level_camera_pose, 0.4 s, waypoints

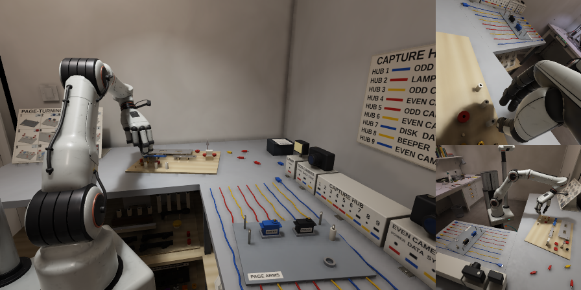R -336 282 912, 2 100 -1, 63 -2 -78, 22, tips 21 45 177, 34 89 178, 9 88 178, -14 57 94, -30 55 85. Base. Camera 380, 0 27 96, 100 0 0
R416571478502600499563498422022t500500500i500500500m500500500r500500500l500500500 B500500500

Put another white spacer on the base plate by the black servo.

R412576481500600499559500420022t501500500i499500499
